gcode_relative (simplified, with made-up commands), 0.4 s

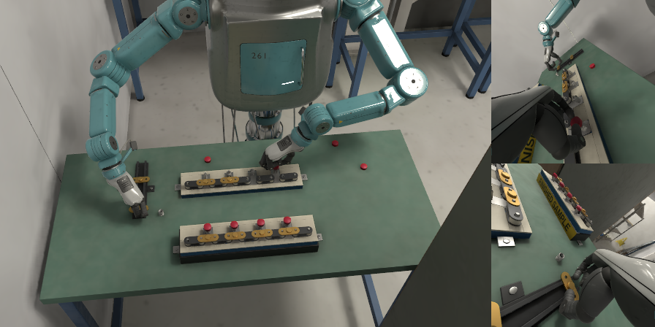R 461 -435 15, 0 0 -100, 87 50 0, 12, tips 17 28 106, 18 66 107, 7 43 74. L 370 -16 47, -3 -3 -100, -25 97 -3, 7, tips 17 -31 107, 18 -61 108, 6 -45 63. Base. Camera 1254 -188 1170, -63 6 -78, 10 100 -1

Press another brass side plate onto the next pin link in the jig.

T1 G91 G1 X0.1 Y-0.2 Z-1.7 A0.0 B0.0 C0.0 S4.2
T1 M100 (thumb) 0.1 4.9 0.1
T1 M100 (index) 0.0 -6.6 0.1
T2 G91 G1 X0.0 Y0.4 Z-5.3 A0.0 B0.0 C0.0 S0.0
